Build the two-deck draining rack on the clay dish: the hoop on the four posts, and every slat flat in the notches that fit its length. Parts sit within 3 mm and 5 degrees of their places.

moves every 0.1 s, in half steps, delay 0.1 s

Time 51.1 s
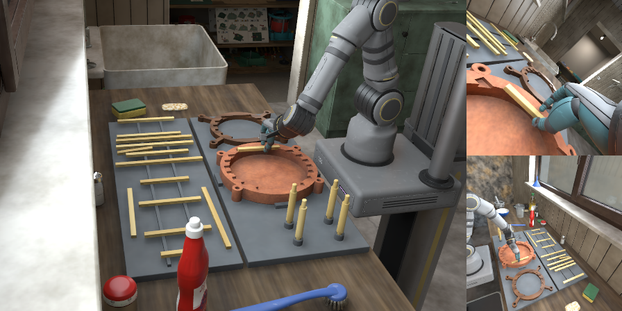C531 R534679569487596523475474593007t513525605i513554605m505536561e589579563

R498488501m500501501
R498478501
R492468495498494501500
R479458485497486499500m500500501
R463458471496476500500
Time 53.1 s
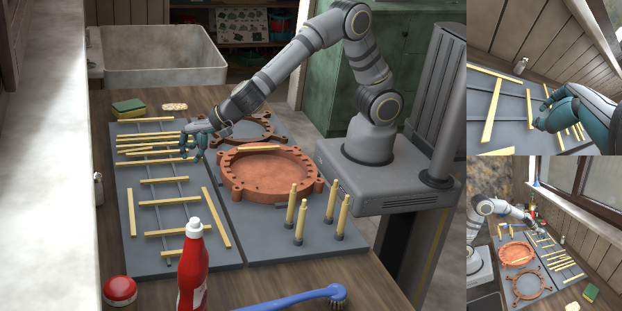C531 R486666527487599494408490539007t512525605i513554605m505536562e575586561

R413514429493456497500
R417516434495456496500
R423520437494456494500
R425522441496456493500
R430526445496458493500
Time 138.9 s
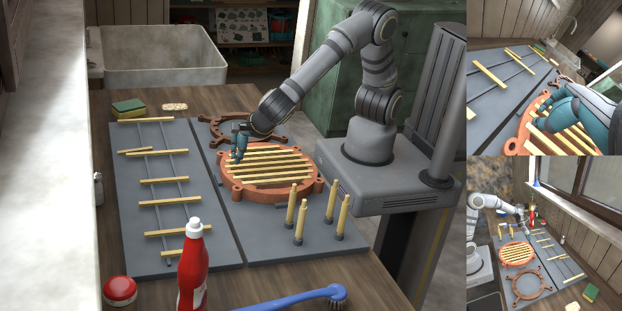C531 R510666530482598494472501596006t513526604i513553605m505537562e585584549

R370514503489500505500
R371522505490500506500
R380530504490500506500
R394540505490500506500
R419544503492500505500
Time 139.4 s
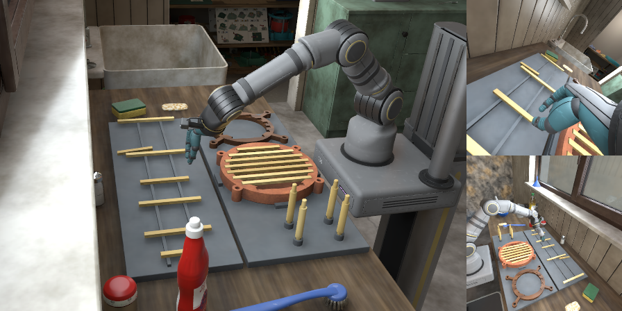C531 R482669530478597487472506596006t513526604i513553605m505537562e569596544

R444544502
R469536500497500502500
R486524500
R496512500
hold
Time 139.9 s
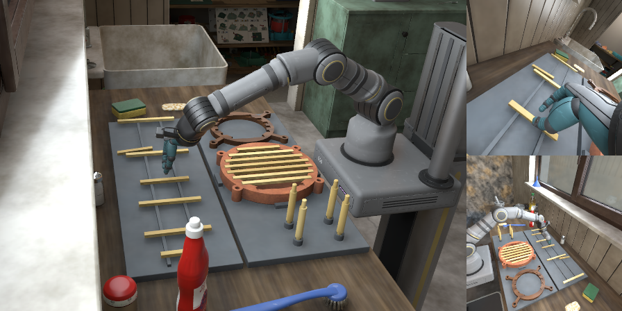C531 R470677530477596484472510596006t513526604i513553605m505537562e560606543

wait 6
R501500502
hold
hold
hold
R499512503t500497500i500502500
R499526503498498501500
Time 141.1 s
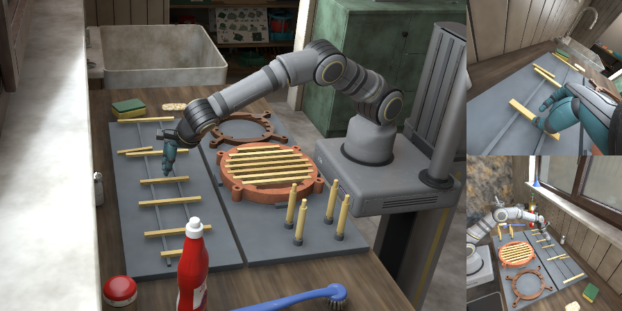C531 R470678530476596483472510596006t513526604i513553605m505537562e560606542

R499532503
R499530503
R499524503
R499516503
R501508502
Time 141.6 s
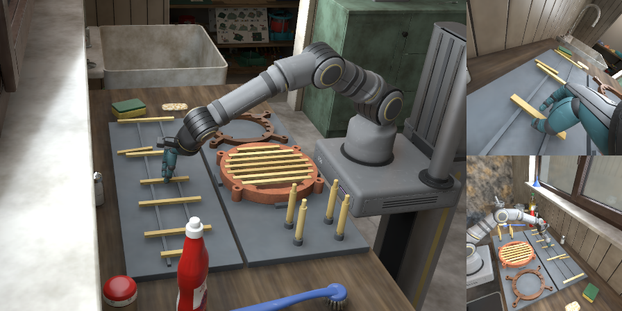C531 R470684531476596483472510595010t513523604i513555605m505537562e559608542

hold
hold
hold
Rt500503500i500498500
Rt500505500i500495500
hold
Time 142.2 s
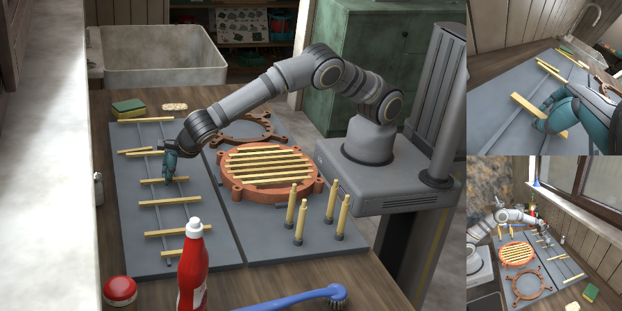C531 R470685531476596483472510595008t513525604i513554605m505537562e559608542

Rt500504500i500495500
Rt500504500i501495500
Rt500501499i500498499
Rt500505498i501495498m500500498
Rm500500497
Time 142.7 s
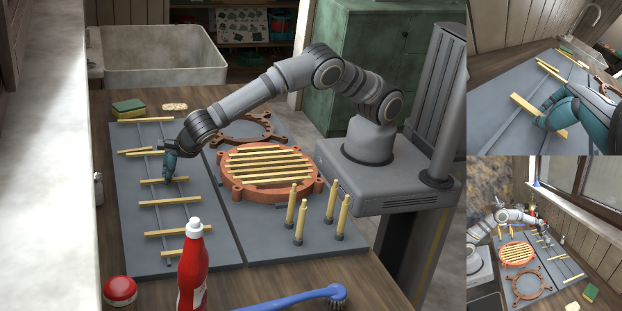C531 R470685531476596483472510595003t513528604i513550606m505537562e559608542

R498498501t500506499i501494499
R498494501m500500497
R499488503
R501474502i501494498m500500497
R507462500
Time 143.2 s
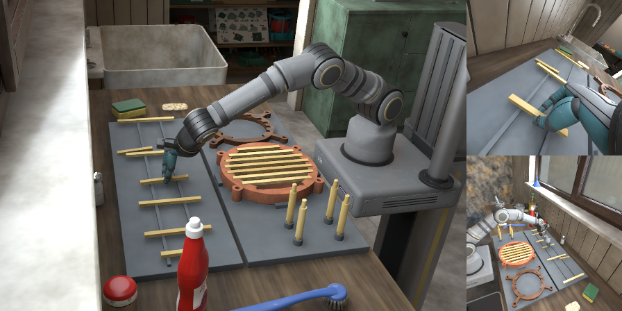C531 R470684531476596483472510595002t513528604i513549606m505537558e559608542

R525450499497500499500
R546442498
R573442497494500499500
R596448492492500498500
R614458490491500496500
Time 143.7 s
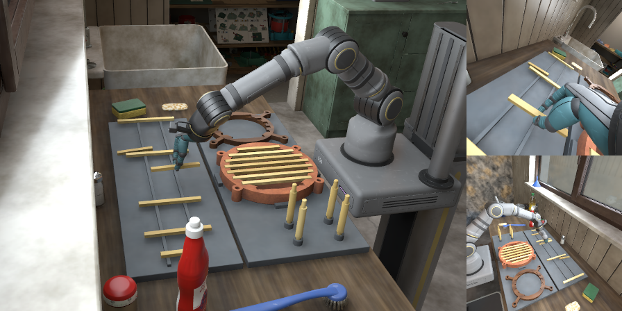C531 R479673530476595480471513595002t513528605i514549606m505537556e566599544

R623468489491500496500
R626478490492500495500
R626486490492500495500
R627492489492500495500t502506498
R627498489492500495500
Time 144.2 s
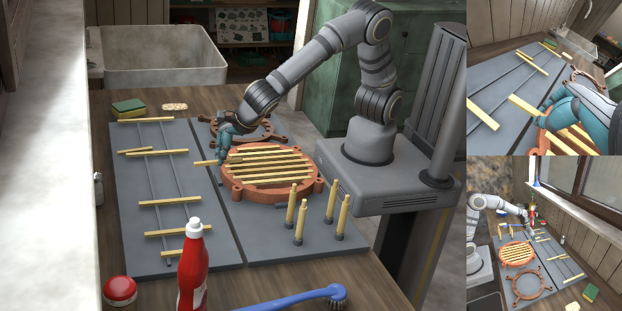C531 R503667527478594474471519594002t513528605i514549606m505537556e584584551

R627506489492500495500
R625514488491500496500
R616522489491500496500
R603530492492500498500
R578536494
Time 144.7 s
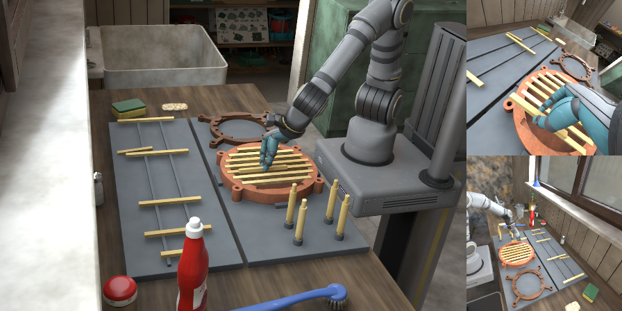C531 R531668525479592468472526592002t514528604i514549606m505537556e598577562

R554538497496500498500
R528532499
R512524500
hold
R500504500
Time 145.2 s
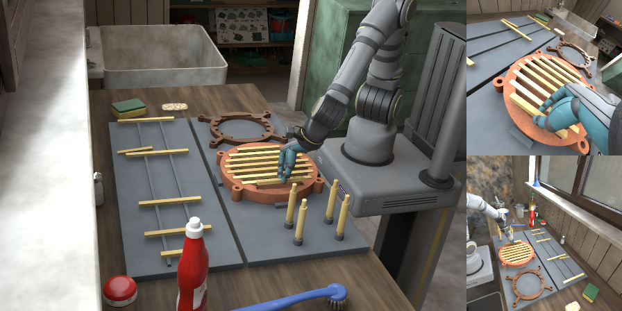C531 R543676524480592465472528592002t514528604i514549606m505537556e601577564

hold
hold
Rt500505499m499498500
hold
hold
Ri500495498m500499499
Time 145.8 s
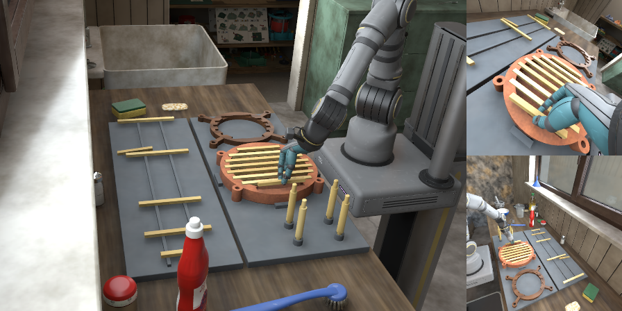C531 R543676523480592465472528592001t513528604i514549606m504535556e600577563

hold
hold
hold
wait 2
R498506504
R498512504500502500500
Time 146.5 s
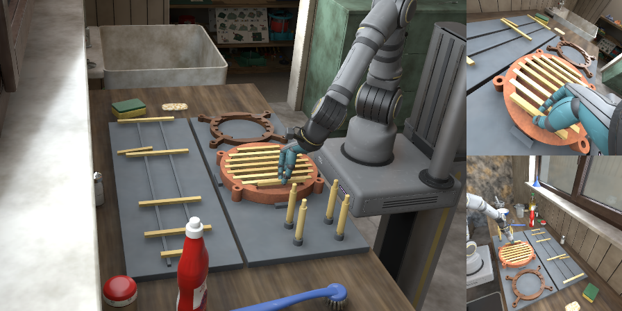C531 R543676523480592465472528592001t513528605i513549605m505535555e600577563

R498514504
R498512504
hold
R498504504
R498502504
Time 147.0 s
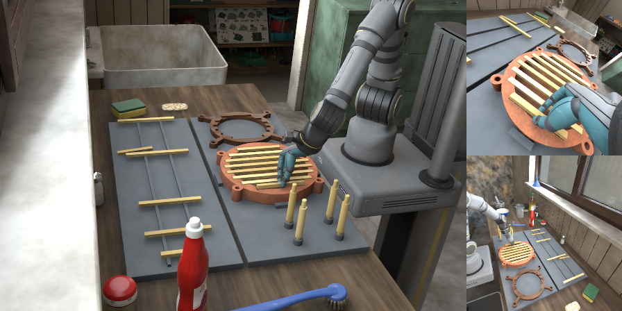C531 R543679524480592466473528592001t513528605i513549605m505535555e599577562

R498502504
hold
R498502501
hold
R500502500
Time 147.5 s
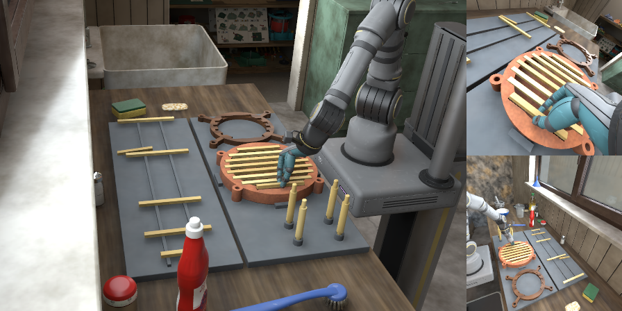C531 R543679524480592466473528592001t513528605i513548605m505535555e599577562

Rm500499499
hold
hold
R498500501i501496499m500500499
R498502501
hold
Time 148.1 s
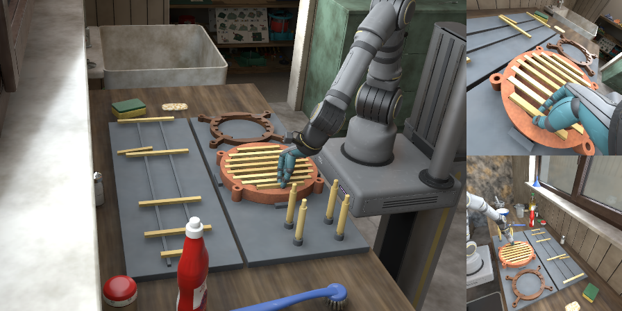C531 R543679524480592466473528592001t513528605i513549605m505534554e599577562

hold
Rt500503499i500497499
Rt500501500i500499500
Rt500499500i500501500
Rt500499500i500502500
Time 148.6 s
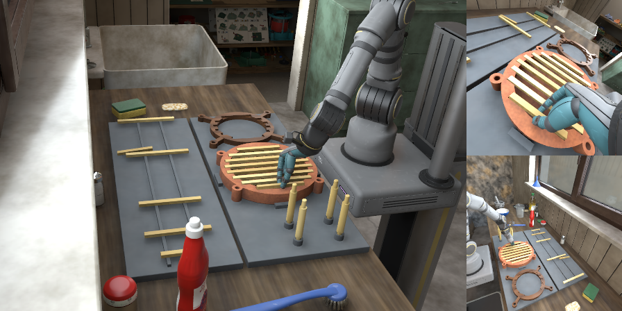C531 R543679524480592466473528592002t513527605i514549606m505534554e599577562

Rt500499500
hold
hold
R498500501i499503500
hold
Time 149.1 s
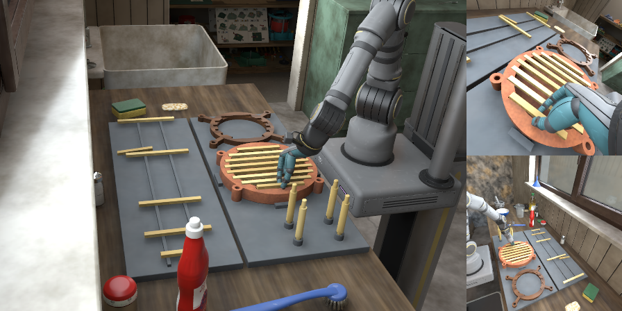C531 R543679524480592466473528592003t513526605i514549605m505534554e599577562

R498496501
R498492501i499504501
R498484501
R498474501i500503501
R500464496503498498500i500501500m500500502
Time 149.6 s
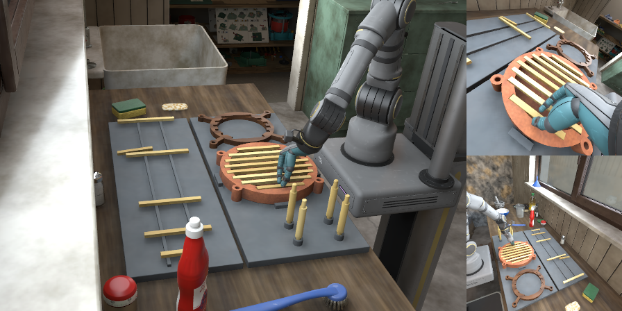C531 R543678524480592466473528592005t513526605i513552605m505534554e600577562

R500458488507498496500i500499500m500500503
R501464476510496494500m500502505
R499476465512496493500t499501500
R501484460512496493500m501501503
R501486460510498494500
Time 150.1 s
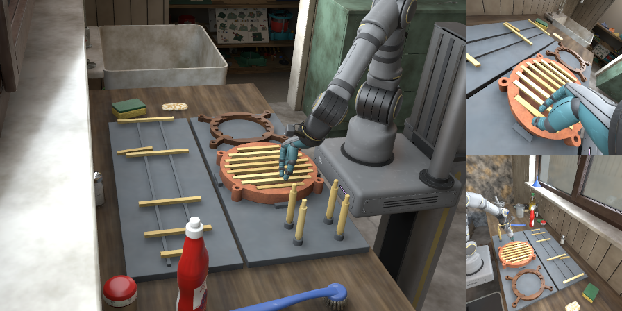C531 R543671521483594470472524593005t513526605i513553606m505535558e600577563

R501490471507498496500m500500502
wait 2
Rm500501501
Rm500501501
Rm500501501
Rm500501501
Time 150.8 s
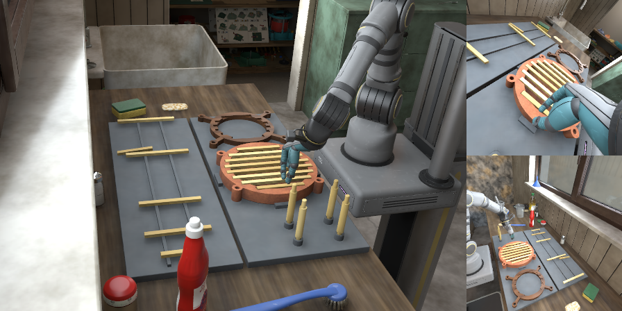C531 R544669515486596475471520594005t513527605i513552606m505536561e598578558

hold
R497500502
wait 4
Rt500496501i500505501m500500504
Rt500485502i501517502m499502517
Rt500472501i503527501m498519536
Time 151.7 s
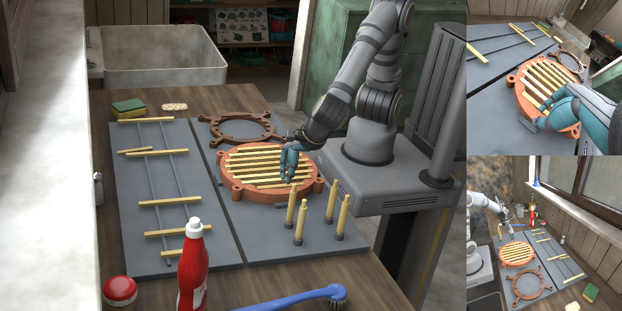C531 R543669515486596475471520594008t512525605i513555606m505536565e598578558

Rt500468498i505529498m498546538
Rt500476496i505521496m501548524
Ri505511497m502533506
Rm502516500
hold
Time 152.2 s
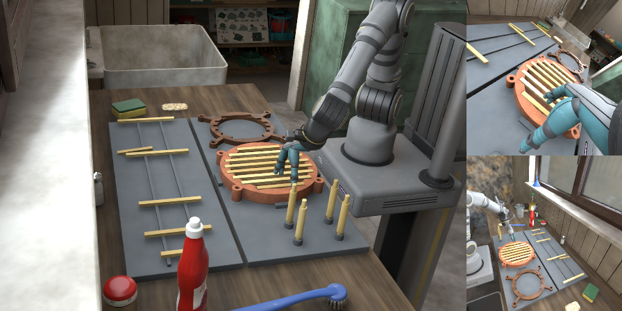C531 R543669515486596475471520594081t512490604i519586605m505585605e598578558

Rm500503500
hold
R498492501t500510501i500496500m500495499
R500476500t500515502i500490501m500490500
R500456496502500499500t500515501i500490500m500488500
R501436490505498497500t500512500m500487500
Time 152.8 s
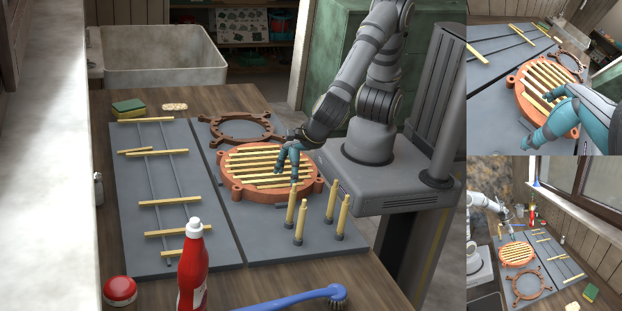C531 R543668515486596475471521594073t512497604i520582607m505585605e598578559

R500424477510496494500t500510500i500494499m500488500
R501422464514496492500t500512500i500490500m500488500
R502432447517494489500t500505500i500489500m500488500
R505448433521492489500t500504500i500489500m500495500
R505470424524490490500t500503500i500495500m500495500
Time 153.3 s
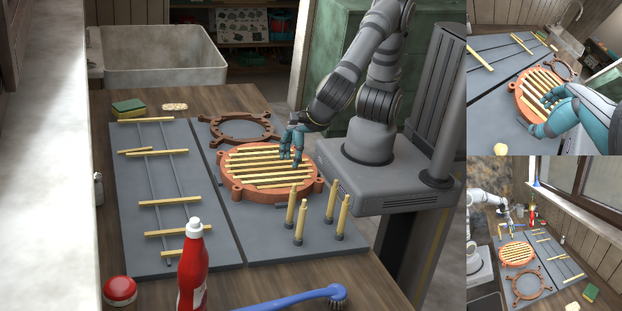C531 R544654511490598481470516594042t512513605i520569606m505567605e598578557

R505496424526490489500i500496500
R505518436522490491500t500501500m500499500
R502532458515494493500t501505499i500496499m500497499
R502534480t500502500i500500499m500499500
R499524494t500501500i500501500
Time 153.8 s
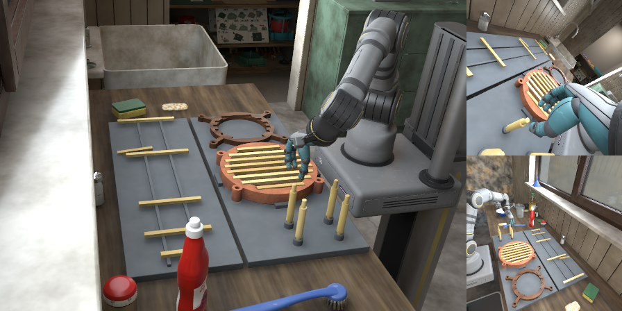C531 R546652495500600499464501593030t513517605i520560605m505561605e591586541

R498514501
Rm500501500
hold
hold
hold
hold
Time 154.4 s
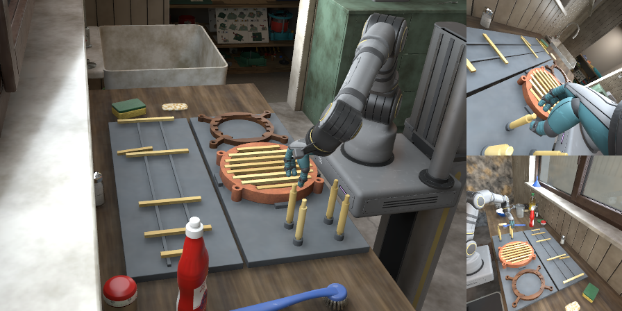C531 R546655494500600500464500593030t513518605i520561605m505561605e591587539

R498510501502498499500
R498522504
R498534504
R498540504
R499540503
R498536501
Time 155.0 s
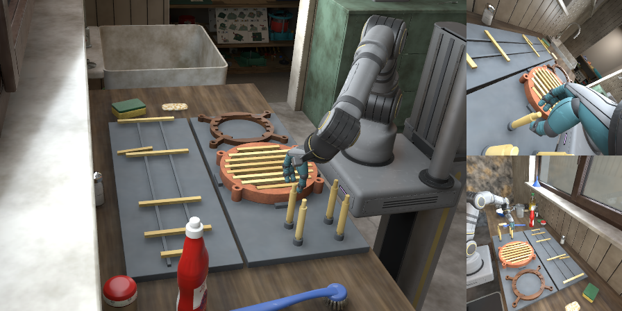C531 R546660494500600500463500593030t513518605i520561605m505561605e590588538

R498526501
R499518503
hold
hold
R498500501
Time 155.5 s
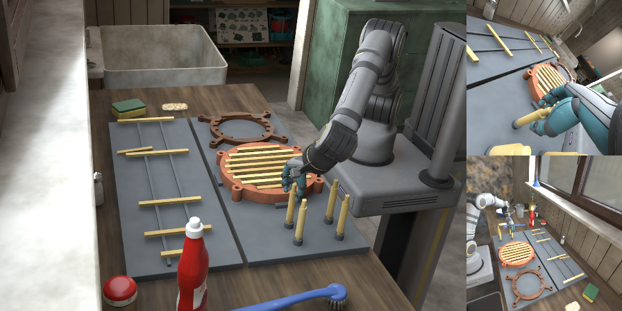C531 R546666494500600500463500593030t513518605i520561605m505561605e589589536

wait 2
Rt500505500i500494500m500495500
hold
Rt500505500i500494500m500495500
Rt500505500i500494500m500495500
Rt500504500i500494500m500495500
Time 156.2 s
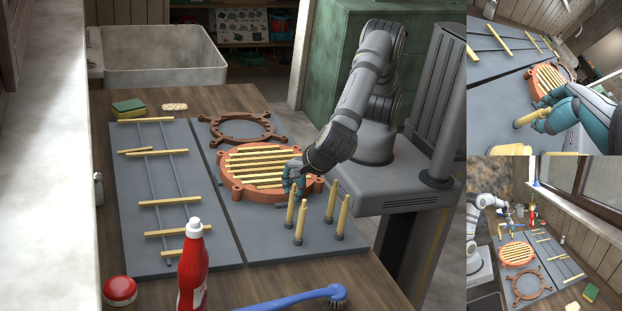C531 R546666494500600500463500593020t513523605i520555606m505556605e589590536

Rt500505500i500494500m500495500
Rt500505500i500494500m500495500
Rt500500499i500498500m500495500
Rt500502499i499497499m500499500
Rt501507498i499496498m500499499
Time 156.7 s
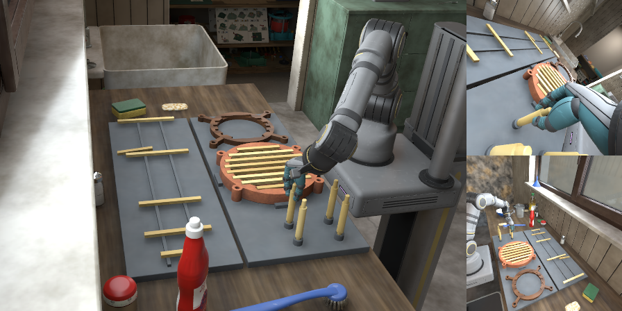C531 R546666494500600500463500593011t513526605i521549606m505550606e589590536

Rt501512497i499495498m500498498
hold
R499496503m500497498
R499492503
R499480503
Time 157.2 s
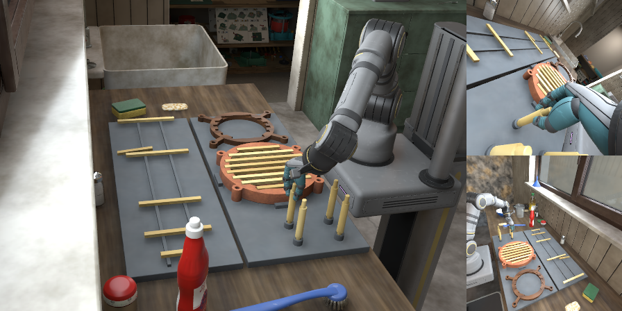C531 R546666494500600500463500593009t512528604i520549606m505550605e589589536

R498468501i499494498
R494450506500502500500
R491436515m500496499
R479428534500506500500
R463430561500512500500
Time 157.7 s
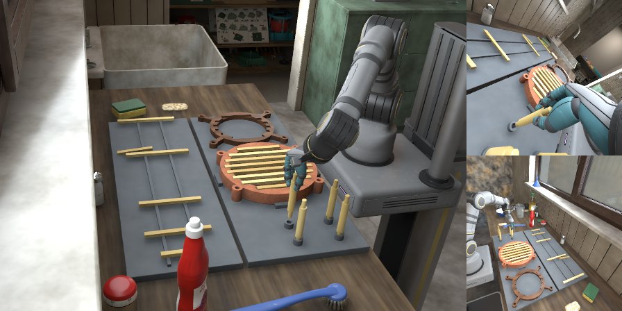C531 R545660495500600500463500593009t512528604i521548606m505550605e590588539

R449438584500516500500
R440452596500518500500
R438464600500518500500
R435474604500518500500
R435480607500516500500
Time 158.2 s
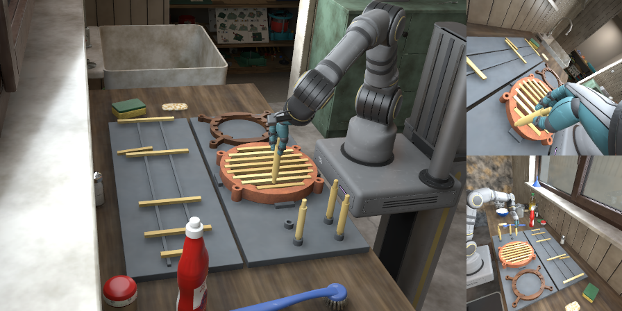C531 R535646512500600500474500596009t512528604i521548606m506550605e591583548

R435486607500516500500
R435492607501514502500
R433498608503516501500t502510497
R433504608502516499500
R435512607500518500500
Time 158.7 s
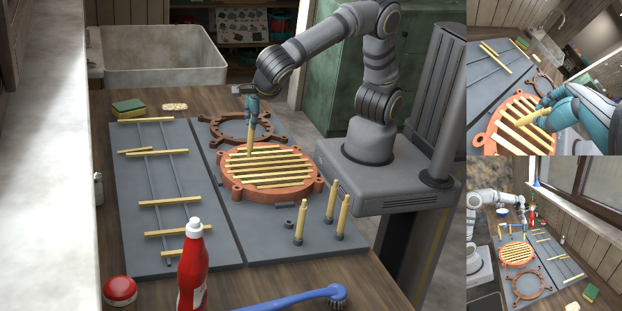C531 R520643535500600500486500599009t512528604i521548606m506550605e589581555

R439520602500516500500
R443530594501516502500
R454538573501514502500
R468544551
R484540527
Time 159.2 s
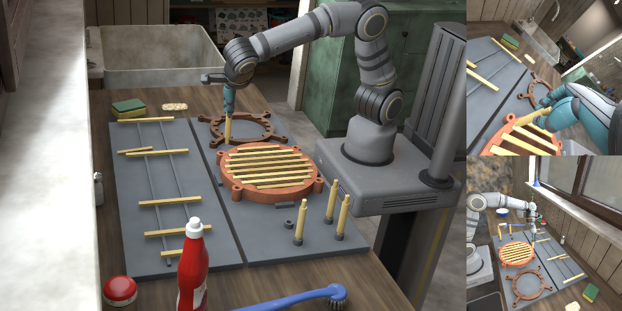C531 R508647555501600500497500600009t513528604i521548606m506550605e582583556

R493532511
R498518504
hold
hold
R500500500
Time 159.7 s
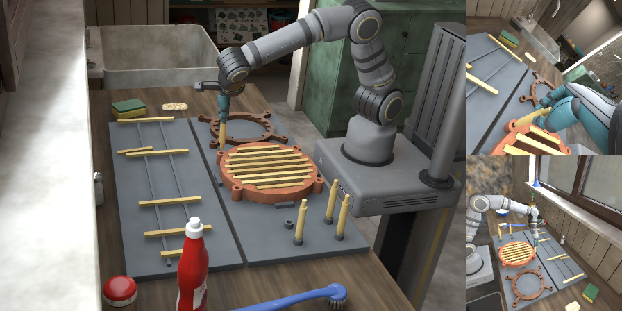C531 R505655560500600500500500600009t513528604i521548606m506550605e579584555

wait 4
R500500500
hold
hold
Rt502510497i498494498m499495498
hold
hold
Ri499495498m500496498
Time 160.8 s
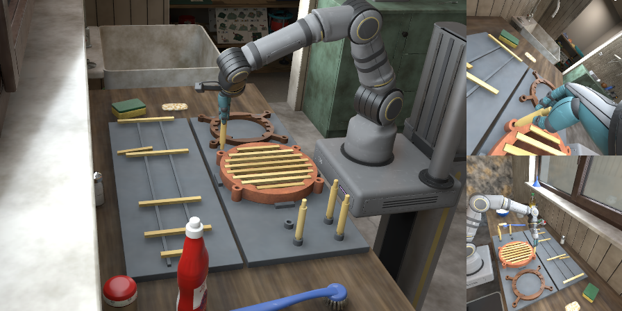C531 R505655559500600500500500600009t513528604i521548606m505550605e579584555

hold
Rt501510497
hold
hold
hold
